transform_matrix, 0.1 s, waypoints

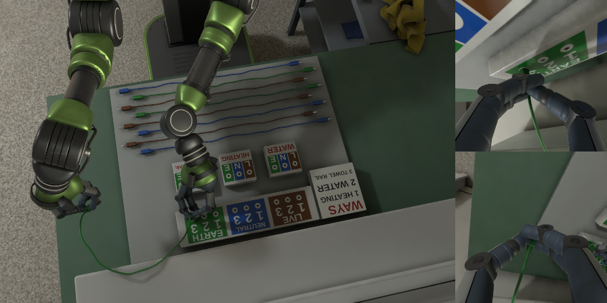R 728 -367 158, 14 11 -98, -45 89 3, 0, tips 0 -9 145, 12 -3 142, -12 10 146. L 782 -135 69, 68 -25 -69, 57 77 28, 0, tips 0 3 141, 12 6 141, -12 -9 145. Base. Camera 899 -114 992, -27 9 -96, 20 98 4
right matrix: -0.882 -0.449 0.143 0.728 -0.437 0.893 0.110 -0.367 -0.177 0.035 -0.984 0.158; gripper: 0.000; thumb: 0.000 -0.009 0.145; index: 0.012 -0.003 0.142; middle: -0.012 0.010 0.146
left matrix: -0.462 0.573 0.678 0.782 0.585 0.771 -0.253 -0.135 -0.667 0.280 -0.691 0.069; gripper: 0.000; thumb: 0.000 0.003 0.141; index: 0.012 0.006 0.141; middle: -0.012 -0.009 0.145
base: 0.000 0.000 0.000

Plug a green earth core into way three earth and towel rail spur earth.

right thumb: 0.000 0.004 0.140; index: 0.012 -0.006 0.140; middle: -0.012 -0.012 0.134
left matrix: -0.467 0.573 0.673 0.782 0.589 0.769 -0.246 -0.137 -0.659 0.282 -0.697 0.069; thumb: 0.000 0.009 0.144; index: 0.012 -0.009 0.145; middle: -0.012 -0.010 0.145
